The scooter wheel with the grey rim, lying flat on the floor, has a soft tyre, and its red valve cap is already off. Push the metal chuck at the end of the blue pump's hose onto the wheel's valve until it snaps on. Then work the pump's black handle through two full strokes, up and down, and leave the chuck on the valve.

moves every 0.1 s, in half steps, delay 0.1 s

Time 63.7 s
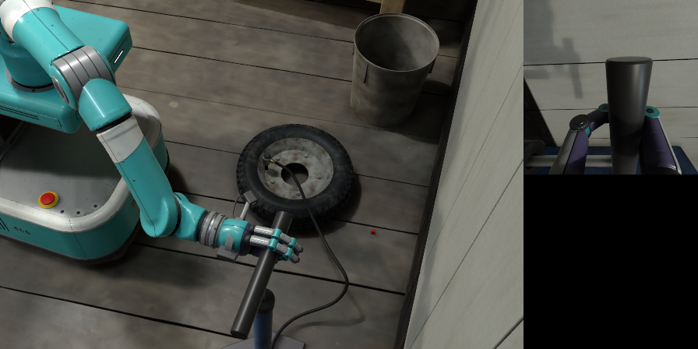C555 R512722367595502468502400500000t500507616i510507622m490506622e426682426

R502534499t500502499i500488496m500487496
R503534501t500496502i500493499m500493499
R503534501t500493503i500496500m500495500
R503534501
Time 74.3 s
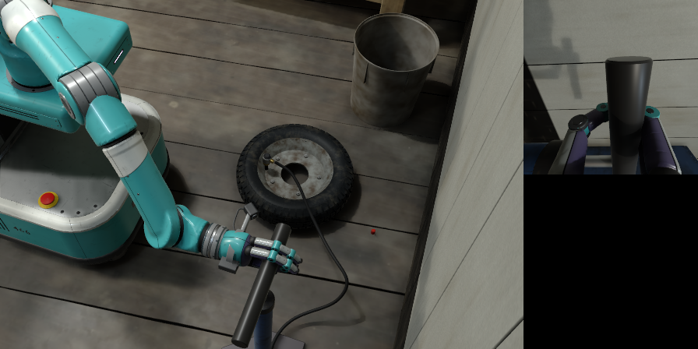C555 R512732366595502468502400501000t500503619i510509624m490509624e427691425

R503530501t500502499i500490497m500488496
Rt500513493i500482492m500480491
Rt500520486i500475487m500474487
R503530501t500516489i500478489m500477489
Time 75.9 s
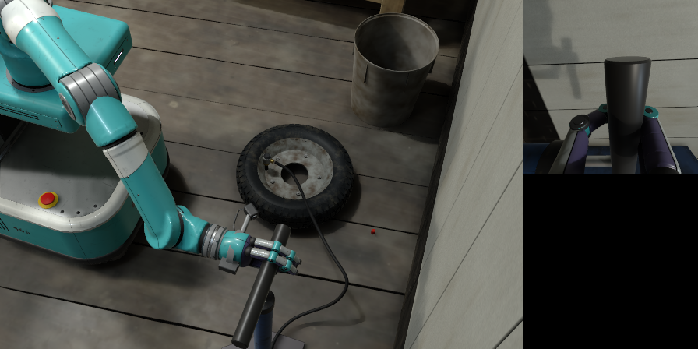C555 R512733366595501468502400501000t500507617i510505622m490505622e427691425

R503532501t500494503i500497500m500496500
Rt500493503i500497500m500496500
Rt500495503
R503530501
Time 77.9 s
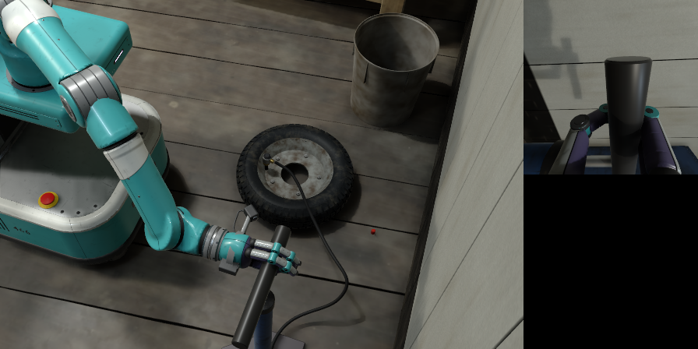C555 R512734366595502468502400501000t500507617i510506622m490506622e427692425

Rt500493503i500496500m500495500
Ri500497500m500496500
hold
Rm500493498
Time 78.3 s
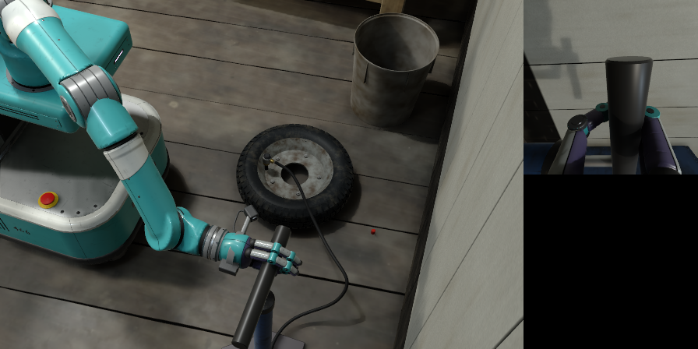C555 R512734366595502468502400501000t500502619i510509624m490509624e427693425

Rt500502499i500490497m500489496
R503524501t500512493i500482492m500480492
R501508502t500520486i500475487m500474487
R501486502t500516490i500478490m500477490
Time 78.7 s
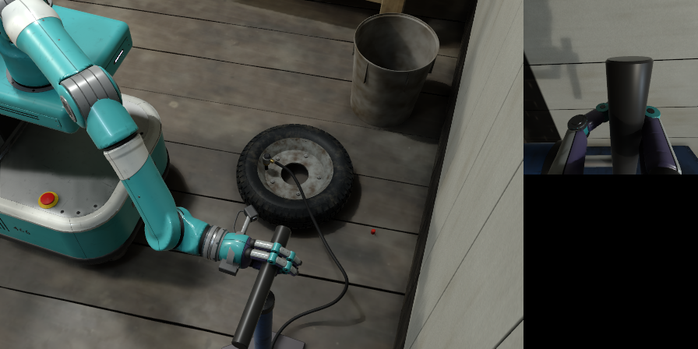C555 R512734367595502468502400500000t500506617i510505622m490505622e427692425

R502450499t500507496i500487495m500485494
R502418499t500500499i500495499m500494498
R501396502t500495502i500501501m500500501
R501382502t500496502i500502501m500501501
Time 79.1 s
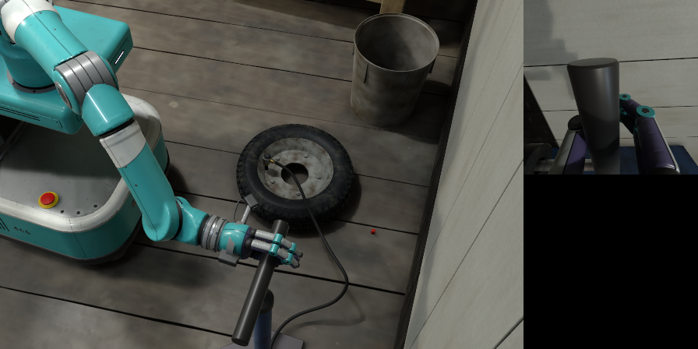C555 R513722366595501468501400500000t500503618i510501622m490501622e426684425

R500380500
R500380500t500498501m500501500
R500380500
R500380500i500502501
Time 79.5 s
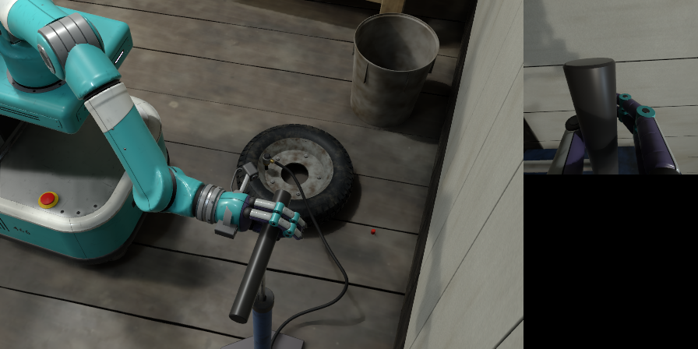C555 R513698367595500468500400500000t500501619i510502622m490502623e423667429

R500380500
R500382500t500498501
R500382500m500501500
R500384500
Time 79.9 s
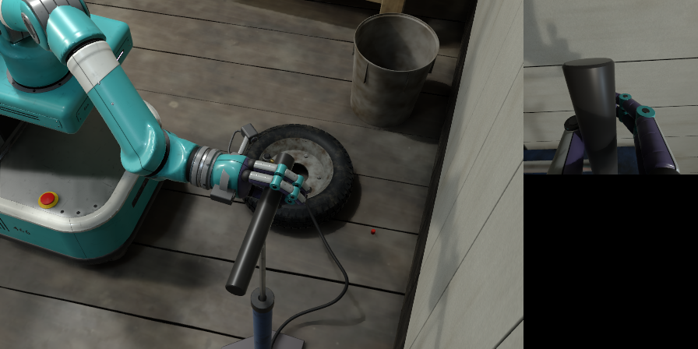C555 R513673366595500468500400500000t500500618i510503623m490502623e420656434

R498390501i500502500
R498402501
R498424501m500502500
R498448501t500498501
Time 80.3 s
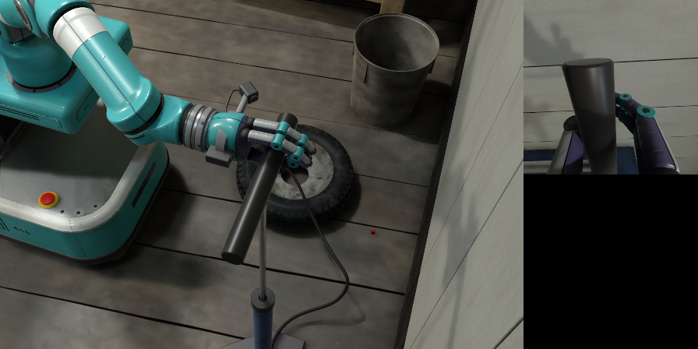C555 R513651366595500468500400500000t500500618i510503622m490502623e418651436

R498472501m500502501
Rm500502501
hold
hold
R501532502
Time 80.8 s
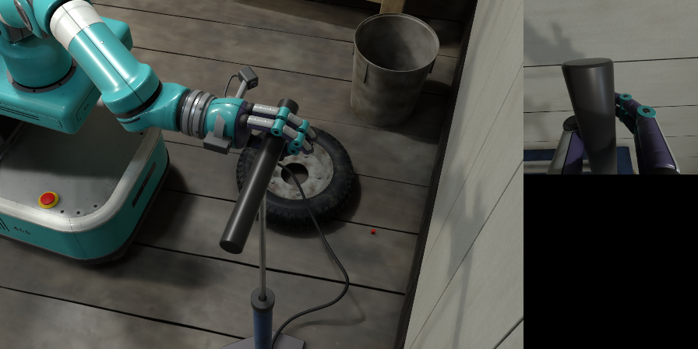C555 R513646366595500468500400500000t500499618i510503622m490502623e418651436

R501564502
R500596500t500496502
R500612500t500497502
R500624500
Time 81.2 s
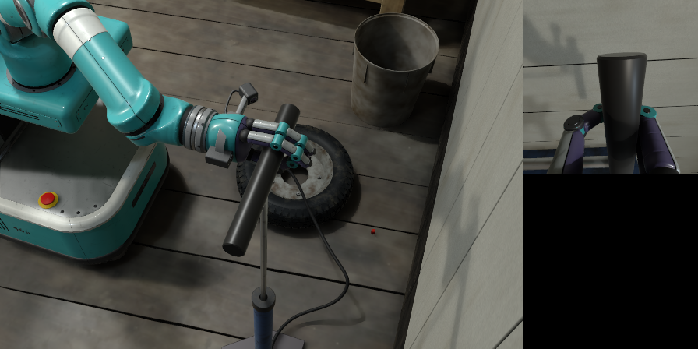C555 R513660367595500468500400500000t500500618i510505623m490505624e418652435

R500624500
R501606497t500508496i500490496m500488495
R501582497t500517489i500481491m500479490
R501566497t500520486i500477488m500475487
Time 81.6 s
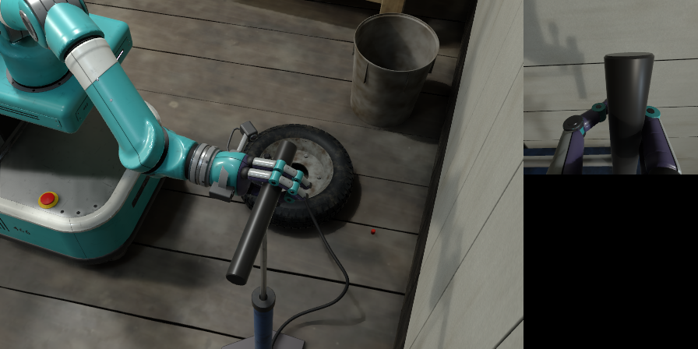C555 R512677367595501468501400500000t500499619i510509624m490510624e420656433

R501556497t500513492i500481491m500480490
R501550497t500504498i500488496m500486495
R502548499t500497502i500493499m500492498
R502548499t500492505i500498501m500497501
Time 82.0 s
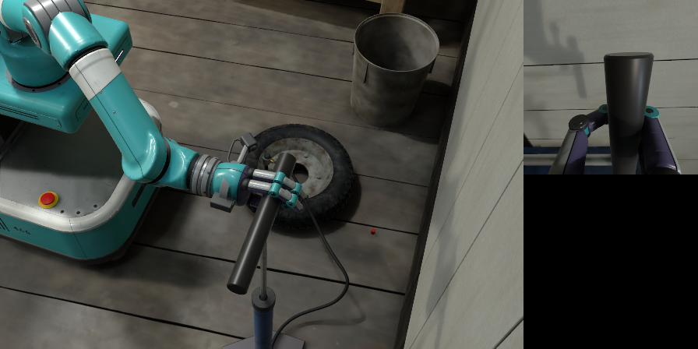C555 R512683367595502468502400500000t500507615i510505622m490505622e421658432

R504548499t500492504
R503548497t500493504i500497500m500496500
R504546499i500494499m500493498
R502544499t500507496i500485495m500484494
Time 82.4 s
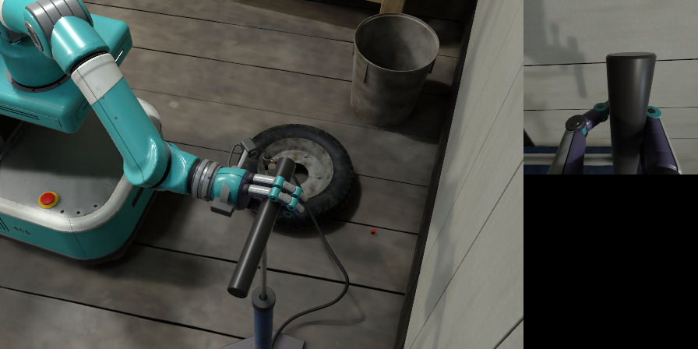C555 R512686367595502468503400500000t500500619i510511624m490511625e421659432

R502542499t500517489i500477490m500476489
R504542499t500520486i500474487m500473487
R504542499t500512492i500479490m500478490
R502542499t500504498i500486495m500485495
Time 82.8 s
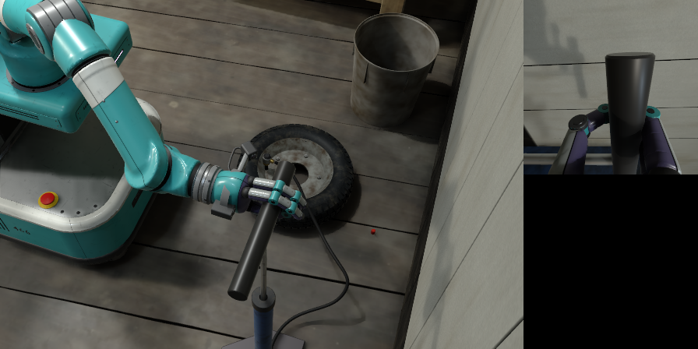C555 R512688367595503468503400500000t500508615i510507622m490506622e421660432

R502542499t500497502i500491498m500490498
R503542497t500492504i500496500m500495500
R504542499t500492504i500496500m500495500
R502544499
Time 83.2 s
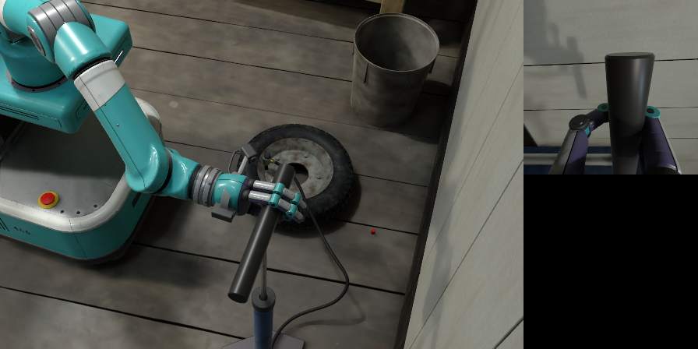C555 R512690367595503468503400500000t500506616i510508623m490508623e422661431

R502544499
R502542499t500507497i500485495m500484494
R502542499t500517489i500478490m500476489
R504542499t500519486i500474487m500473486
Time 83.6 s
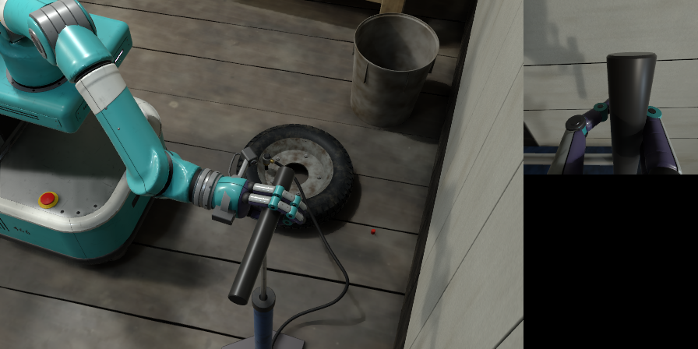C555 R512692367595503468503400500000t500501619i510511624m490511625e422662431

R504540499t500513492i500478490m500477490
R502540499t500505497i500485495m500484494
R502542499t500498501i500491498m500490498
R502542499t500492504i500496500m500495500
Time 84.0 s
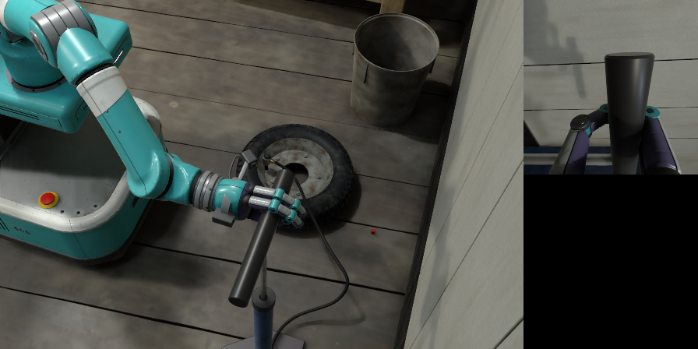C555 R512693367595503468503400500000t500508616i510507622m490507622e422663430

R502542499i500496500
R502542499m500494499
R502542499
R502542499t500507496i500485495m500484494
